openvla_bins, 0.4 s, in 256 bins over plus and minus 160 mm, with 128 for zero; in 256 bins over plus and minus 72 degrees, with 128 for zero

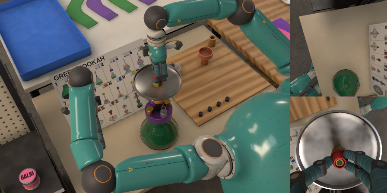R 43 -74 1190, 5 67 74, 26 71 -65, 18, tips 0 -18 146, 12 16 147, -12 17 147. L -176 98 1186, 5 64 76, -31 -72 63, 126, tips 0 102 126, 12 -100 130, -12 -103 128. Base. Camera 1231, -5 -64 -76

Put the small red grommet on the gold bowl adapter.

128 133 134 128 128 128 1 128 137 125 128 122 126 128 121 126 128 128 128 128 128 128 255 128 128 128 128 128 128 128 128 128 128 128 128
